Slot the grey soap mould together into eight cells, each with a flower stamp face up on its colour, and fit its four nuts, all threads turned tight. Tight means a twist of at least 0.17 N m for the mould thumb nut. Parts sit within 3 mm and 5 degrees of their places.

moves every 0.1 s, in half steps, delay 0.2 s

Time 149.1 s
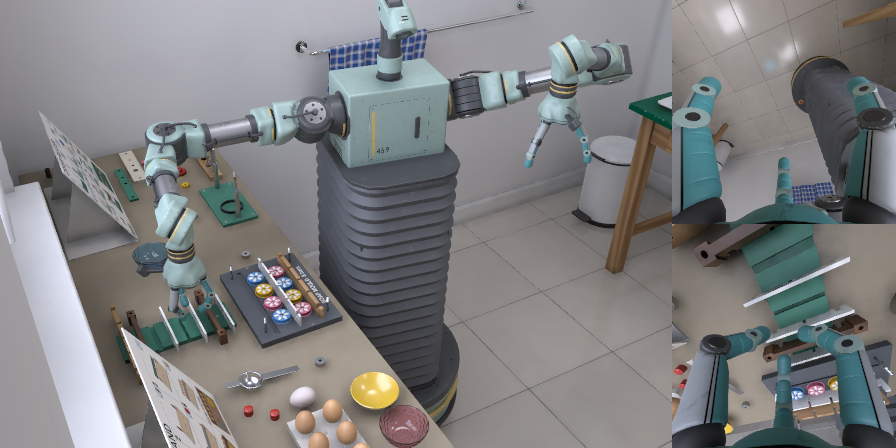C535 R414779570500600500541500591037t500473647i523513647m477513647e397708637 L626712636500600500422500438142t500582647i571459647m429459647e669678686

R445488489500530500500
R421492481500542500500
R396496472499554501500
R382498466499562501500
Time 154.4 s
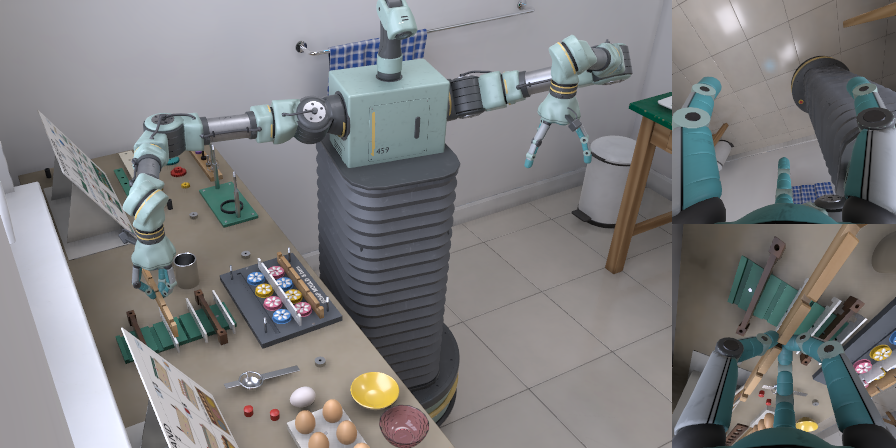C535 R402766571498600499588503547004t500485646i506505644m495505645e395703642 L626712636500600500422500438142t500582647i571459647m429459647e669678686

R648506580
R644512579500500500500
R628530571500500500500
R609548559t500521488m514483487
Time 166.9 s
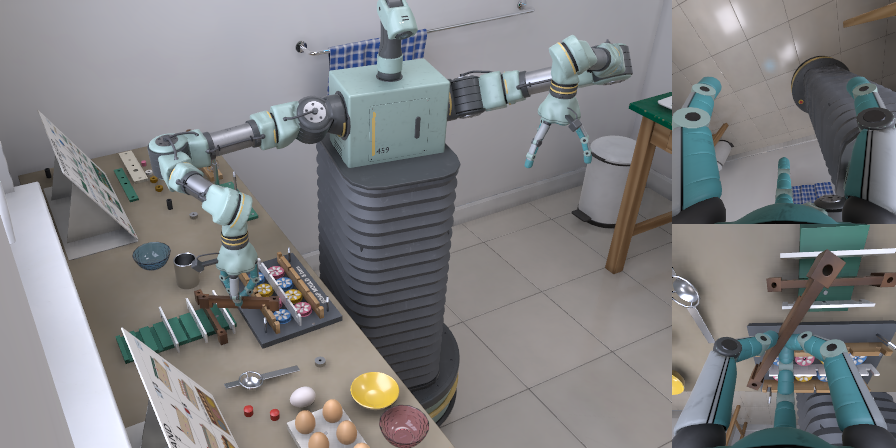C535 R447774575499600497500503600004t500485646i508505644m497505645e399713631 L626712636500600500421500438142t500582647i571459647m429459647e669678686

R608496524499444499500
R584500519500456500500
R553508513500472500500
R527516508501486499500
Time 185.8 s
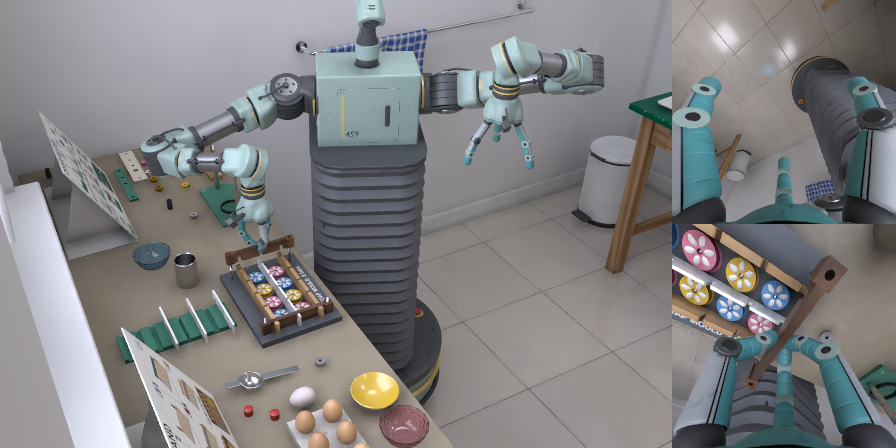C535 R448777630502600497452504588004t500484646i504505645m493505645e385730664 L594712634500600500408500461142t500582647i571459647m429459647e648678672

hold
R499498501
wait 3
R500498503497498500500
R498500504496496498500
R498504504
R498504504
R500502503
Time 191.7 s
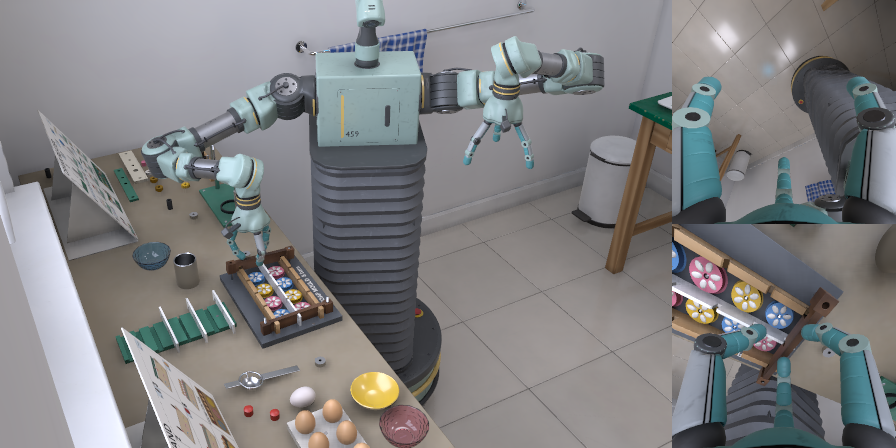C535 R446780623502600497453504588046t500469647i527516646m473515646e386730663 L594712634500600500408500461142t500582647i571459647m429459647e648678672

R501510501
R500512503
R500510503
R500508503
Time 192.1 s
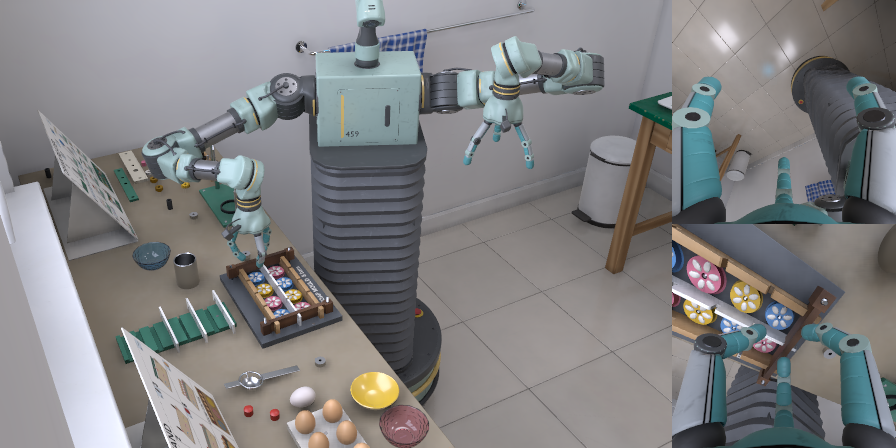C535 R446781623502600497453503588046t500469647i527516646m473515646e386731663 L594712634500600500408500461142t500582647i571459647m429459647e648678672

R500508503
R500510503
R499510501
R500510500
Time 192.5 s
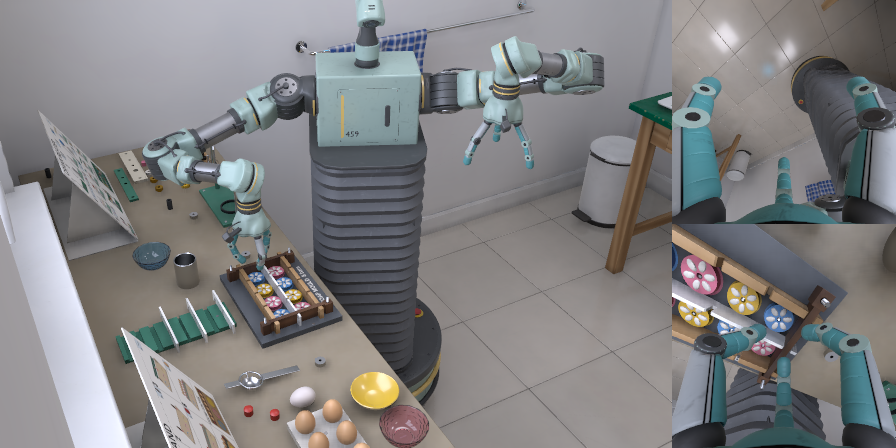C535 R446783623502600497453504588046t500469647i527516646m473515646e386732664 L594712634500600500408500461142t500582647i571459647m429459647e648678672

R500508500
R501506501
R500502503
hold
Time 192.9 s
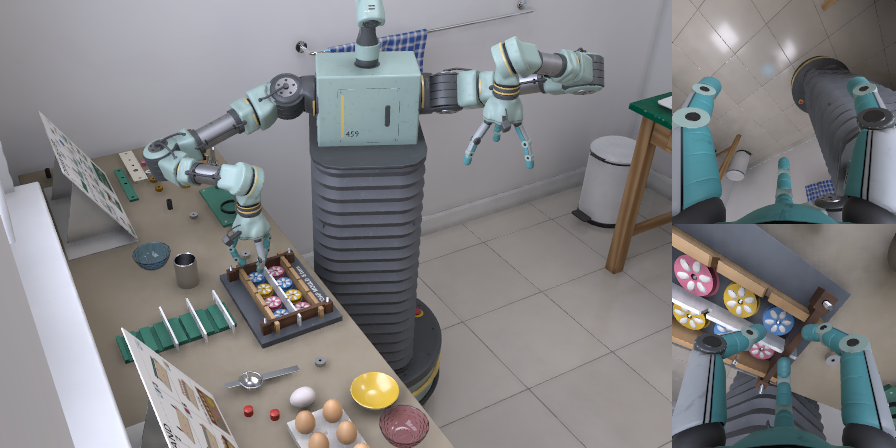C535 R446786623502600497453504588046t500469647i527516646m473515646e387733664 L594712634500600500408500461142t500582647i571459647m429459647e648678672

hold
R499482499500502500500t500505500i497498500m504498500
R496464490500508500500
R487458463500526500500t500505500i497498500
R475466433501546501500t500504500i497498500m504498500
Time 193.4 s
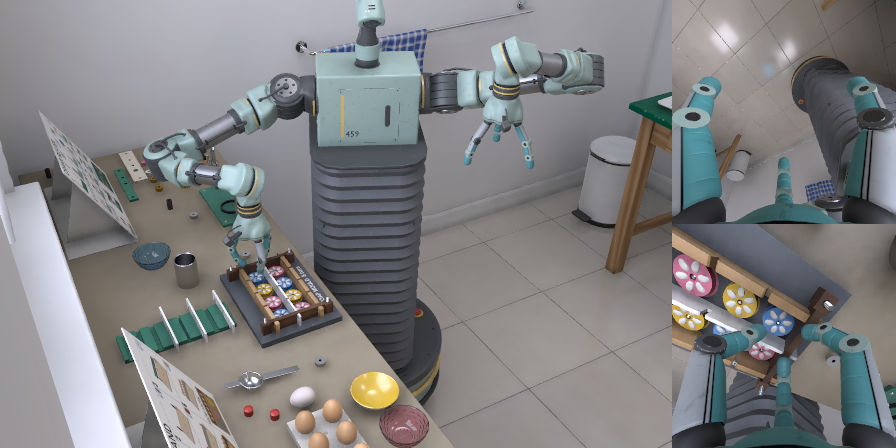C535 R446786623502600497453503588045t500469647i526516646m474515646e387733664 L594712634500600500408500461142t500582647i571459647m429459647e648678672

R456482398501570501500t500503500i497498500
R438490377503588500500t500501500i500500501m500500501
R420496369503600500500t500506498i494496498m506496498
R407496370501606501500t500501500i498499500m501499500
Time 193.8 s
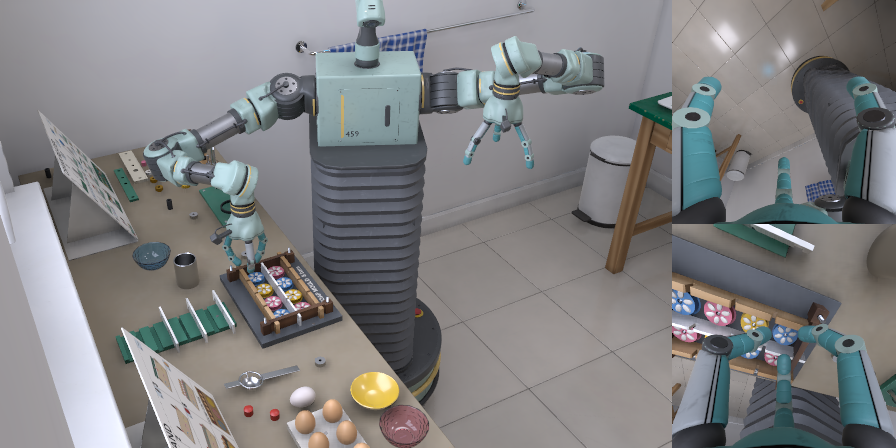C535 R442780613501600497475503597034t500475647i523513646m478512646e389731659 L594712634500600500408500461142t500582647i571459647m429459647e648678672

R396498381501606501500t500506498i493496497m507496497e529482456
R385498391500606500500t500498501i501500501m498501501e530474453
R382500405500598500500m498501501e529468456
R389504421499588501500e535478453
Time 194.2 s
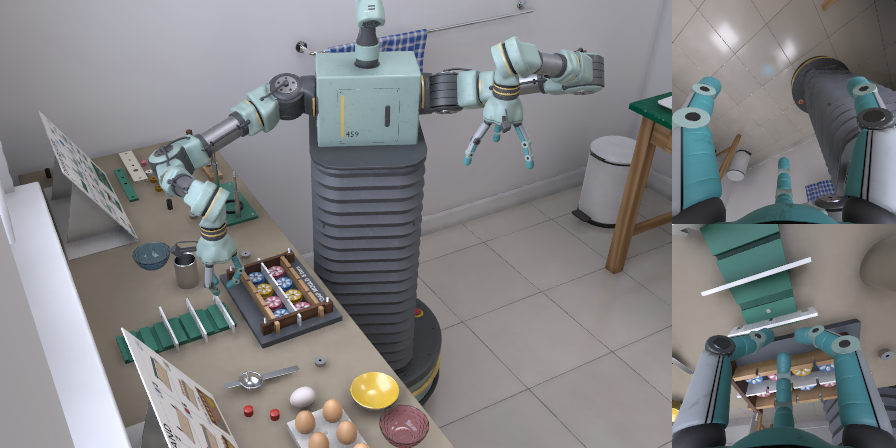C535 R426780589500600500537500593027t500479646i519511646m481510646e394730652 L594712634500600500408500461142t500582647i571459647m429459647e648678672

R407514442499570501500i501501501e532482461
R427526461499552501500
R455532479499530501500
R479530492499514501500
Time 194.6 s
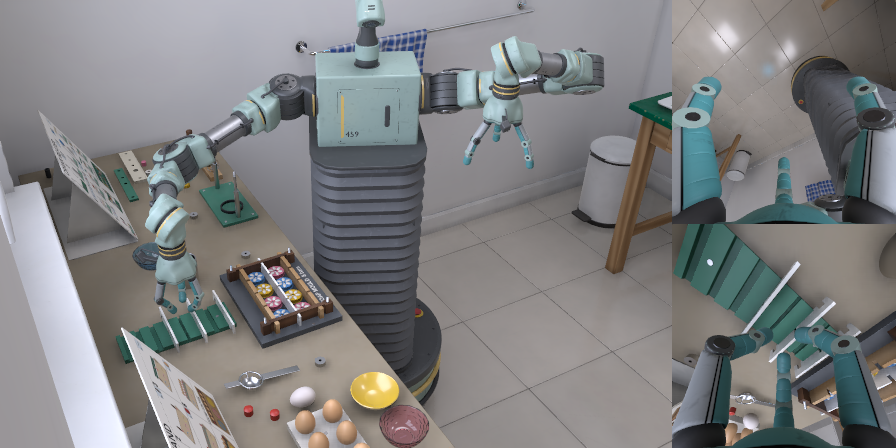C535 R407781574501600501581499559030t500477647i520511646m480511646e399725644 L594712634500600500408500461142t500582647i571459647m429459647e648678672

R496520498
hold
hold
hold
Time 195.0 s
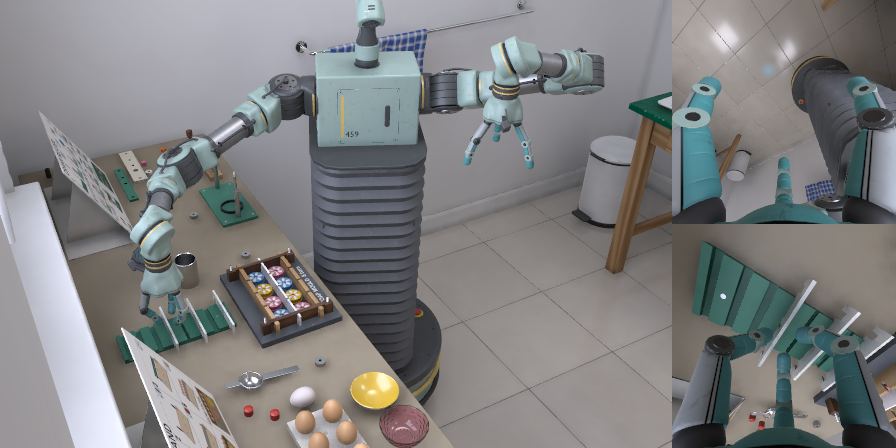C535 R401787571501600501588499547030t500477647i520512647m480511647e402727642 L594712634500600500408500461142t500582647i571459647m429459647e648678672

hold
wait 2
R498508504t500505500i495497500m504498500
R498518504
R498526504499502501500t500505500i495497500m504498500
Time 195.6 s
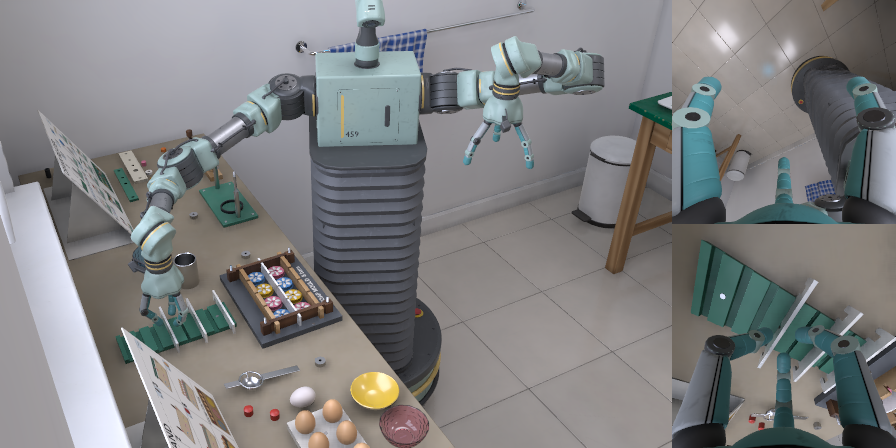C535 R401787571500600500588500548030t500477647i520512647m480511647e402727642 L594712634500600500408500461142t500582647i571459647m429459647e648678672

R500524503t500505500i495497500m505498500
R500516503t500505500i495497500m504498500
R499508501500500500500t500505500i495497500m504497500
Rt500505500i495497500m504497500
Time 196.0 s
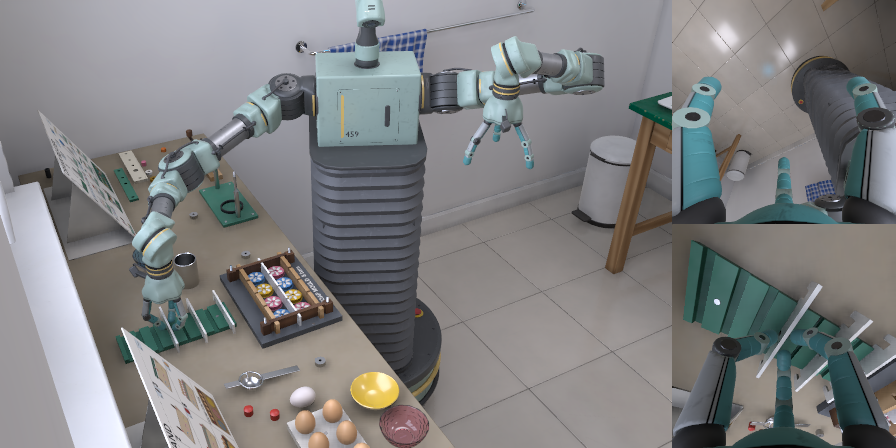C535 R400792571500600500588500547018t500484647i514508647m485509647e402729642 L594712634500600500408500461142t500582647i571459647m429459647e648678672

Rt500505500i495497500m504497500
Rt500500499i499499499m505497500
Rt500499500m505497500
Rm506497499
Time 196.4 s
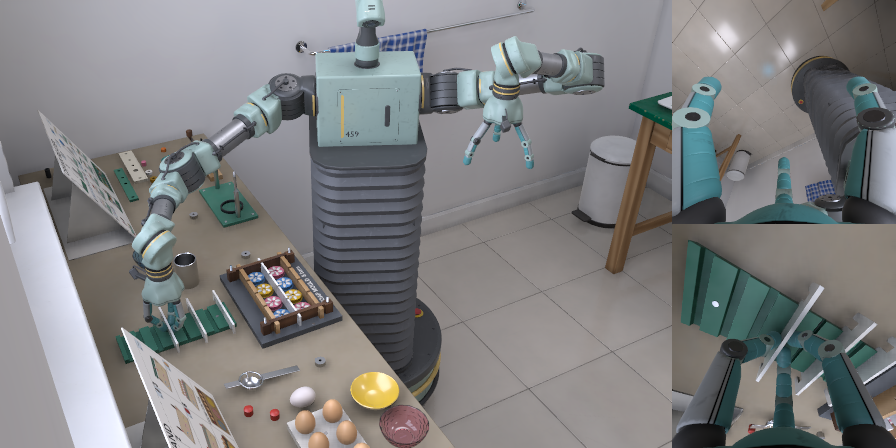C535 R400793571500600500588500547009t500488647i510506648m488507647e402730642 L594712634500600500408500461142t500582647i571459647m429459647e648678672

Rm506496499
Rt500506497i494497497m506496496
Rt500513493i485492491m514491490
Rt500519489i478487485m521487483
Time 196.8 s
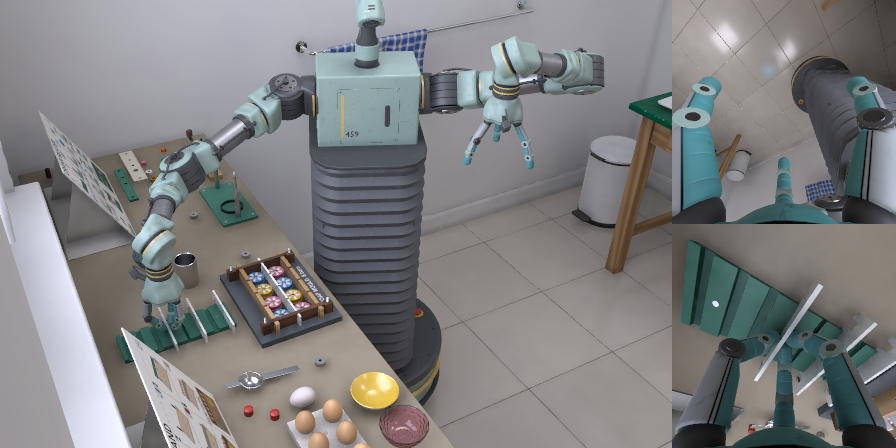C535 R400793571500600500588500547006t500486647i510506646m493505648e402730642 L594712634500600500408500461142t500582647i571459647m429459647e648678672

R500496503t500519489i479487484m522486482
R500490503
R501482501m521487483
R501464501
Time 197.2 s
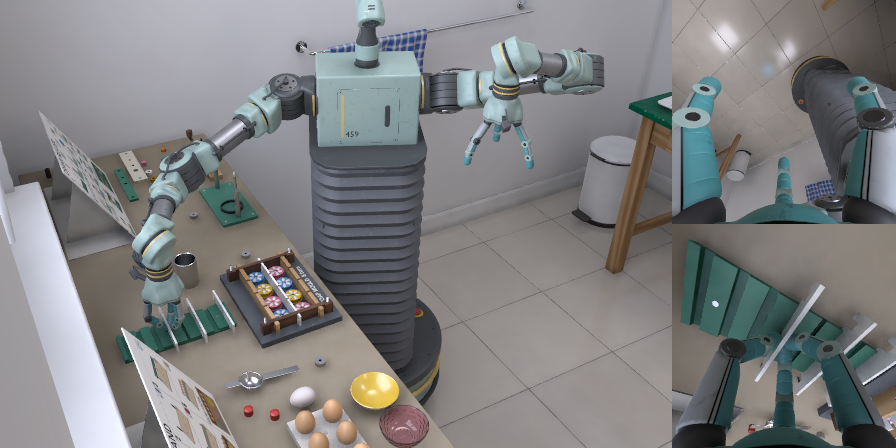C535 R400793571500600500588500547001t500488646i506504645m495504646e403730642 L594712634500600500408500461142t500582647i571459647m429459647e648678672

R503446503500498500500
R508436509500492500500
R519436517500484500500
R544450538500464500500
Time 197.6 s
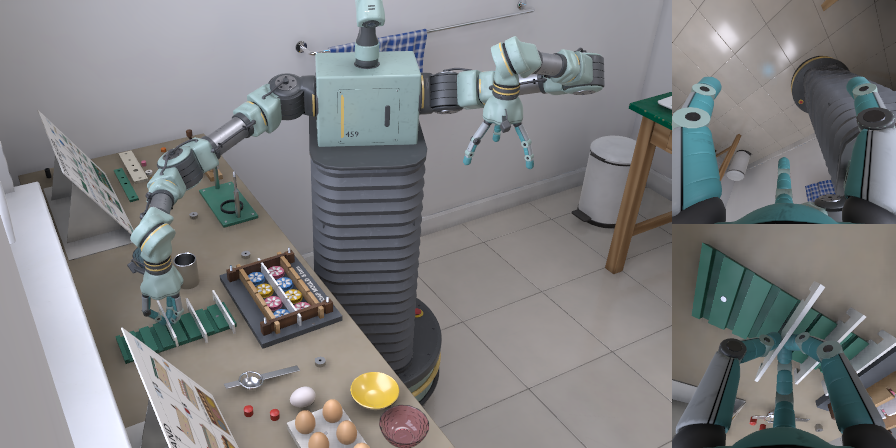C535 R400786571500600500588500548001t500489646i506504645m495504646e402727642 L594712634500600500408500461142t500582647i571459647m429459647e648678672

R569466561500444500500
R595484583499422501500
R611492596499410501500
R619498602499402501500
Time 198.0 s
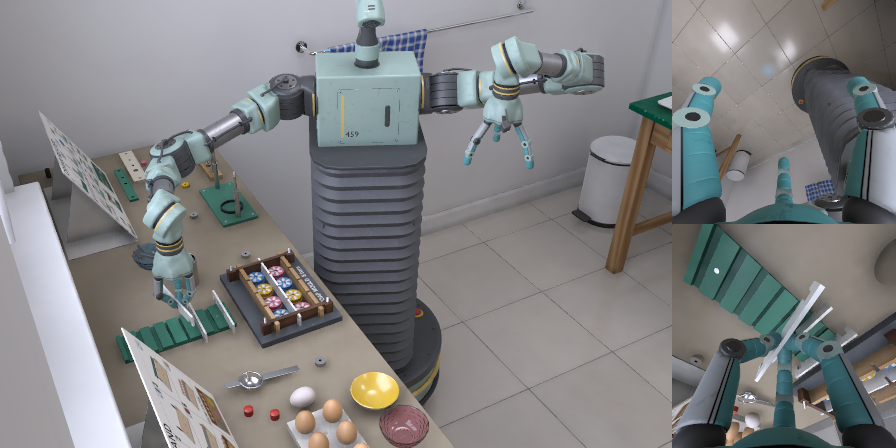C535 R409778578499600499574501567001t500489646i506504644m495504646e396723647 L594712634500600500408500461142t500582647i571459647m429459647e648678672

R622498605500400500500
R622498602500400500500
R618498601499402499500
R609498592499410499500
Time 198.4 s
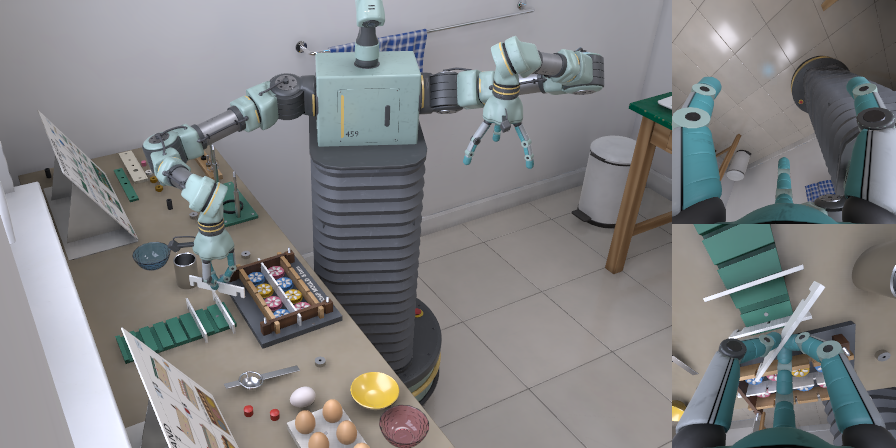C535 R429778596499600497524503597001t500489646i506504644m495504646e390723654 L594712634500600500408500461142t500582647i571459647m429459647e648678672

R595498583499420499500
R579498566499436499500
R561500553500450497500
R539508532500468497500
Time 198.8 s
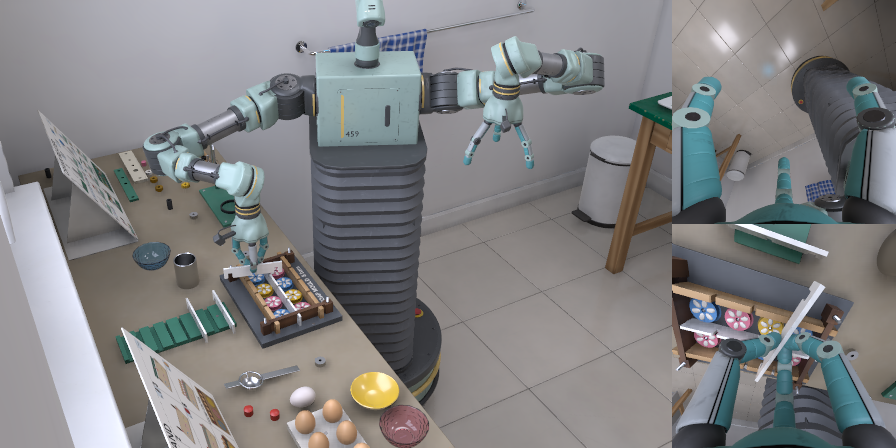C535 R448778611500600496470504595001t500489646i506504644m495504646e390723654 L594712634500600500408500461142t500582647i571459647m429459647e648678672

R519516517501484499500
R507514507
hold
hold
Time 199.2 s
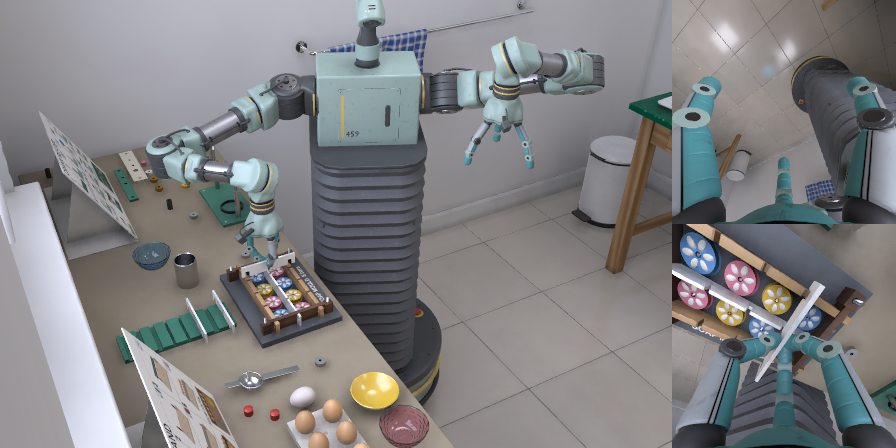C535 R455780617502600496453504588001t500489646i506504644m495504646e392724652 L594712634500600500408500461142t500582647i571459647m429459647e648678672

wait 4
R499500501
R498504504499498499500
R498506504
R500508503
